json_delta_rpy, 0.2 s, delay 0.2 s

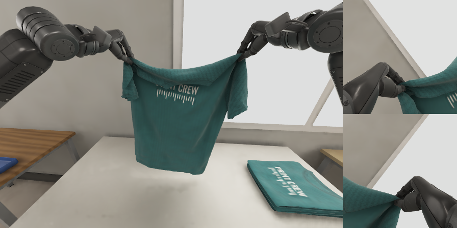R 557 -186 1470, 75 20 -63, 61 15 78, 0, tips 16 37 125, 21 50 126, 4 51 126, -12 47 122, -28 49 109. L 560 202 1458, 74 -22 -63, -61 16 -78, 0, tips 15 -38 125, 21 -52 126, 4 -54 126, -13 -47 122, -28 -49 109. Base. Head 5 24. Camera 93 9 1458, 90 8 -42, 9 -100 0

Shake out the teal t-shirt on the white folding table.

{"right": {"position": {"x": -3.2, "y": -5.4, "z": 10.2}, "rotation": {"roll": 0.8, "pitch": -3.3, "yaw": 3.2}}, "left": {"position": {"x": -3.9, "y": -4.0, "z": 3.0}, "rotation": {"roll": -0.8, "pitch": -3.5, "yaw": -3.2}}}
